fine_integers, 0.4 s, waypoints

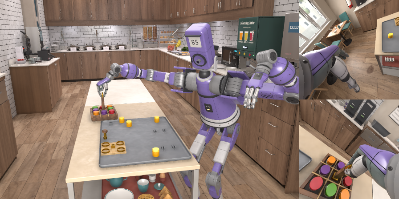R 377 -686 164, 2 -3 -100, 81 -59 4, 2, tips 15 34 124, 16 57 125, 7 45 62, -10 43 56. L 388 392 300, 0 0 -100, -100 0 0, 96, tips 15 12 123, 21 -106 124, 4 -106 125, -13 -107 122. Base. Camera 1536 770 632, -73 -63 -27, -65 76 -2
37653,-68646,16383,27715,14020,146,160,1508,3430,12391,1597,5682,12517,650,4499,6250,-992,4328,5551,38847,39175,30002,22214,-22214,-1,9600,1503,1200,12308,2110,-10567,12423,396,-10621,12530,-1254,-10690,12154,0,0,0

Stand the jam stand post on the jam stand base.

37659,-68645,15739,27720,14012,154,249,1513,3297,12387,1608,5794,12523,646,4496,6232,-988,4247,5600,38826,39172,30005,22220,-22210,0,9600,1503,1199,12308,2110,-10567,12423,397,-10621,12530,-1254,-10690,12154,-9,-6,0
